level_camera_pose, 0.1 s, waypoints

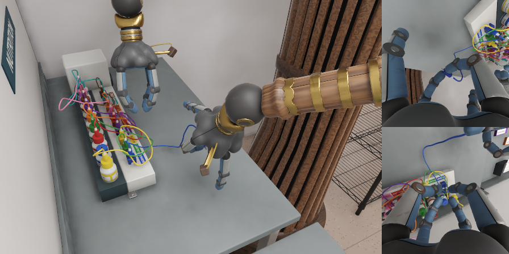R -145 486 700, 7 92 -38, -52 -29 -80, 28, tips 0 -24 179, 24 0 179, 0 24 179, -24 0 179. L 38 552 599, -24 83 49, -90 0 -44, 6, tips 0 13 161, 116 0 177, 1 -13 160, -129 0 171. Base. Camera 1562, 0 63 78, 100 -1 0
R464622425507592462448471420028t500500500i500500500m500500500r500500500 L510638400476583549410500456006t500500500i500500500m500500500r500500500 B500500500

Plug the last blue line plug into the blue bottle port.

R475621442516584449450462422028r499500500 L504629411469569565410500457000t500483486m499525478r501500501 B500500499
